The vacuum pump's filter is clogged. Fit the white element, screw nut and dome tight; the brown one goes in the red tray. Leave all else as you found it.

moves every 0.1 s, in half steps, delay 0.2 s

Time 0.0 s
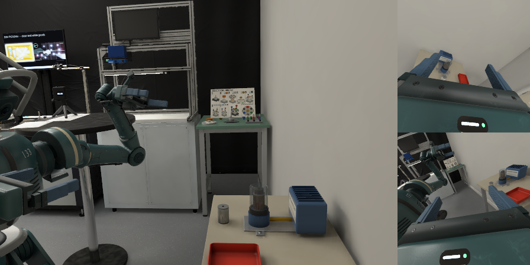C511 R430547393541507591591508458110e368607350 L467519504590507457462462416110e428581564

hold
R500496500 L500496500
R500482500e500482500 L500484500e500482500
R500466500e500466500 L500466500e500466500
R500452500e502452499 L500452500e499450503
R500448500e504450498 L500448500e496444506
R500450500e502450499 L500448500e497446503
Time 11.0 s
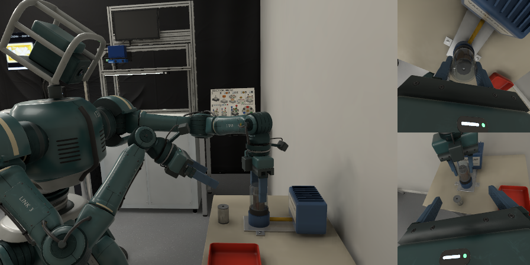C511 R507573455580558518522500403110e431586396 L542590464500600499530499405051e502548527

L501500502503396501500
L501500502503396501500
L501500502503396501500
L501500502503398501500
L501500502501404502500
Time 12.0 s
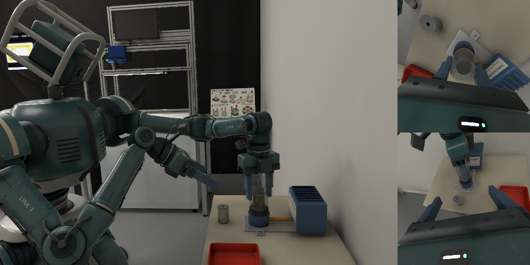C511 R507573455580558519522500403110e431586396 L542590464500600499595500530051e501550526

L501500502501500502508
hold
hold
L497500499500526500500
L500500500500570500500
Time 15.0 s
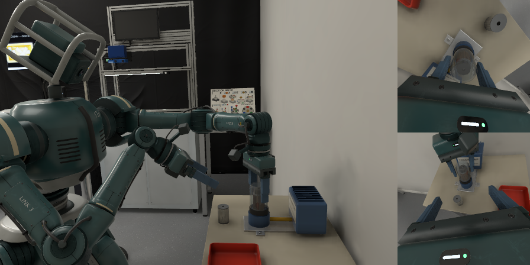C511 R507573455580558518522500403110e431586396 L542590464500600500479500598059e502543527

L500500500501546502500
L500500500
hold
L500500500500500500460
L500500500500500500460
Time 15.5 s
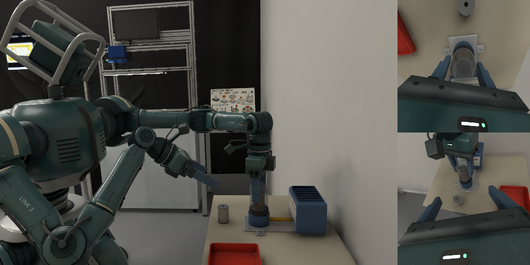C511 R507573455580558518522500403110e431586396 L542590464500600500540500592059e502543527

L500500500500500500460
L500500500500500500460
L500500500500500500490
L500500500500500500490
L500500500500474500490
L500500500500430500500
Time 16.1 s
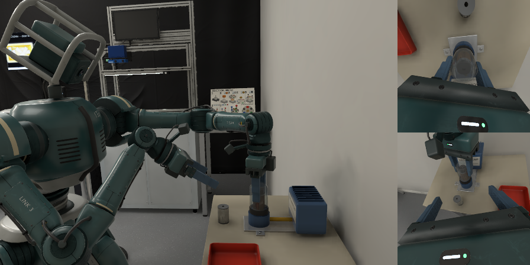C511 R507573455580558518522500403110e431586396 L542590464500600500540500592052e502543527

L500500500500396500500
L500500500499386498500
L500500500502384499500
L500500500502384499500
L500500500502382499500
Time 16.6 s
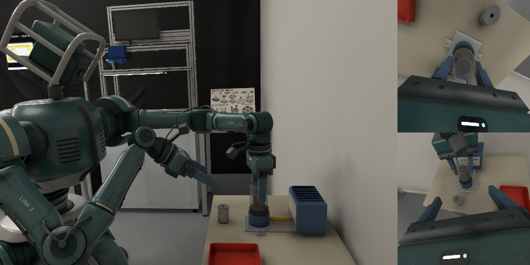C511 R507573455580558518522500403110e431586396 L542590464500600500478500598052e502543527

L500500500502384499500
L500500500502384499500
L500500500502382499500
L500500500502384499500
L500500500502384499500
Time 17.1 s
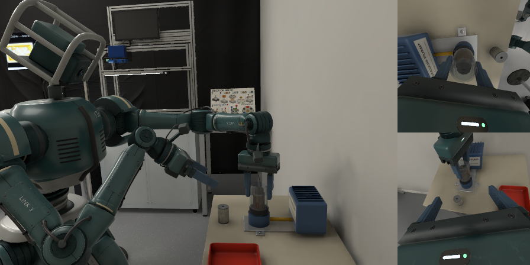C511 R507573455580558518522500403110e431586396 L542590464500600499405500530052e502544527

L500500500502382499500
L502500499503382501500e498510495
L502500499503384501500
L502500499503384501500
L502500499503382501500
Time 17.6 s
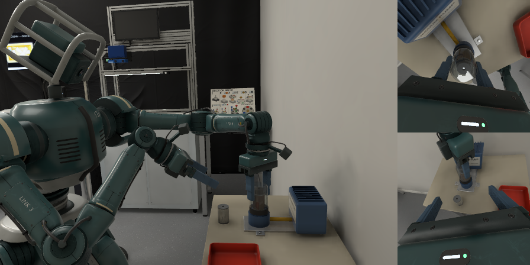C511 R507573455580558518522500403110e431586396 L542590464500600499427500432052e502546527

L502500499503382501500
L502500499503384501500
L503500501501384502500
L503500501501384502500
L503500501501382502500
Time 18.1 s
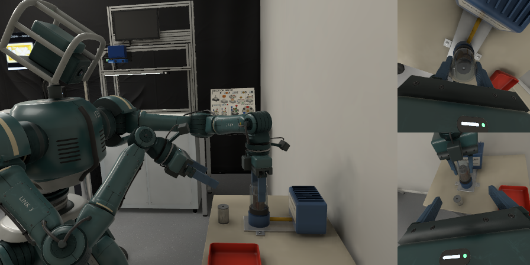C511 R507573455580558518522500403110e431586396 L542590464500600499522499402052e502547527

L501500502501384502500
L501500502501382502500
L501500502500382500500
L501500502500382500500
L501500502500408500500
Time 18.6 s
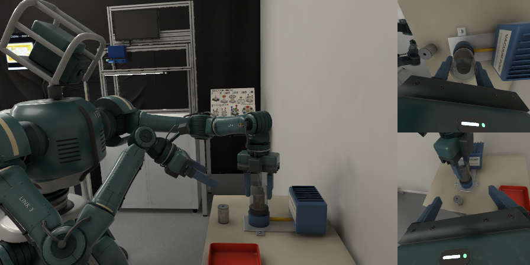C511 R507573455580558519522500403110e431586396 L542590464500600500595499469052e502549526

L501500502500454500500
hold
hold
L500500500500500500510
L500500500500500500508
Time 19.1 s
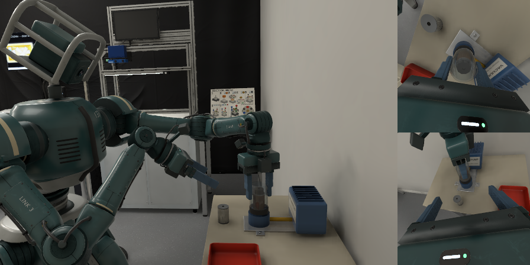C511 R507573455580558519522500403110e431586396 L542590464500600500595500531052e502550526

hold
L500500500
L500500500500508500500
L500500500500546500500
L500500500500590500500
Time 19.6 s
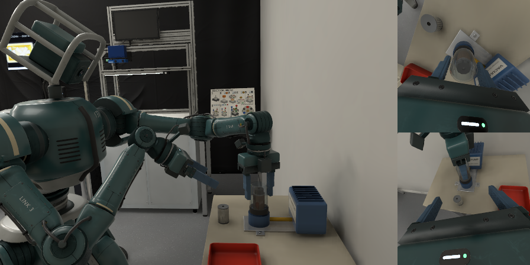C511 R507573455580558519522500403110e431586396 L542590464500600500595500532060e501550526

L500500500500612500500
L500500500501614502500
L500500500501616502500
L500500500500618500500
L500500500498616501500
